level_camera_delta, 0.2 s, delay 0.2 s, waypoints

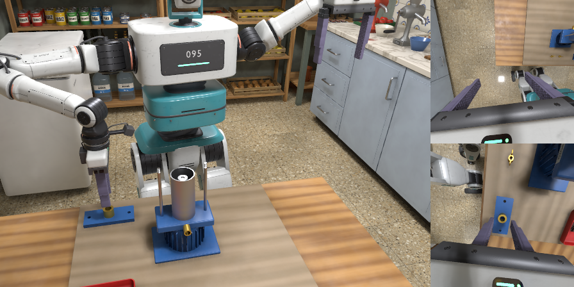R -295 640 794, 0 100 0, 22 0 -97, 48. L 348 285 979, 0 100 0, -93 0 -36, 128. Base. Camera 732, 1 50 86, 100 -2 0

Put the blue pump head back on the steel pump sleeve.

R500510500500501500500 L500500499 B500500500
